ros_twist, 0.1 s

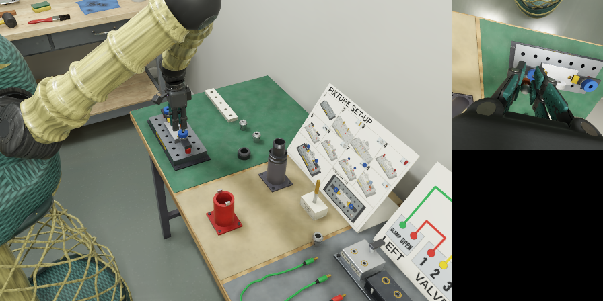R 548 -220 1007, 0 0 -100, 48 88 -1, 19. Camera -216 -1115 1894, 57 50 -66, 66 -75 0

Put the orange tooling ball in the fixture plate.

twist: {linear: {x: -0.116, y: -0.017, z: -0.105}, angular: {x: 0.01, y: 0.01, z: 0.31}}
gripper: {position: 0.000}
